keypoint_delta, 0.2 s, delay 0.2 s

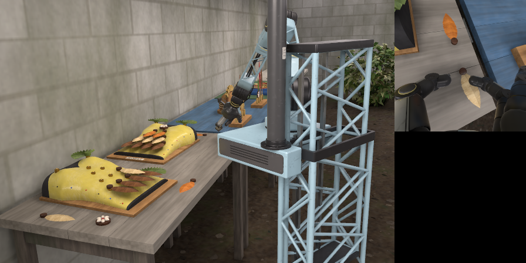R 126 531 2155, -34 81 48, 65 -17 74, 36, tips 0 -31 158, 30 125 157, 0 28 160, -30 124 157. Base. Camera 1399, -1 25 97, 100 4 0

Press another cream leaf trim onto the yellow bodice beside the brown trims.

R513502519504498507500500499t500500500i500499500m500501500r500500500 B500500500
